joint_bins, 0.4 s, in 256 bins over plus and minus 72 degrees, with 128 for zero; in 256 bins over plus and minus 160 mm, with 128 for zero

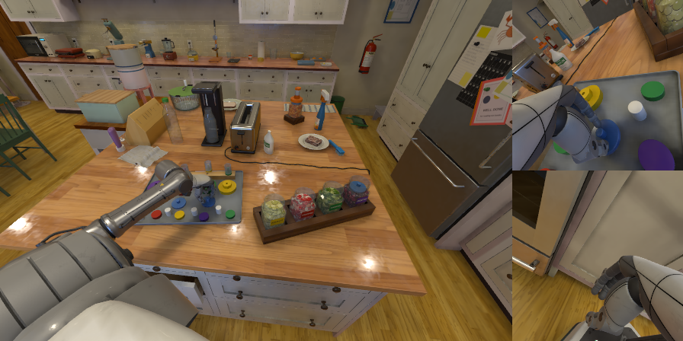R joints 0 17 -75 24 -129 44 4, -20 -318 472, 0 0 -100, -93 -37 0, 30, tips 15 28 134, 25 74 135, 6 74 135, -11 74 131. L joints -11 52 6 108 54 -58 -2, 479 561 946, 0 0 -100, -99 15 0, 13, tips 15 -30 134, 17 -71 135, 7 -47 80, -11 -43 71. Torso joints 891. Base. Head 35 40. Camera 121 51 1599, 63 44 -64, 57 -82 0

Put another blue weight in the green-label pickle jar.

128 128 128 128 128 128 128 73 128 128 128 128 128 128 128 128 128 128 128 128 128 128 128 128 128 128 128 14 128 124 128 128 133 128 128 128 128 128 128 128 128 128 128 128 128 128
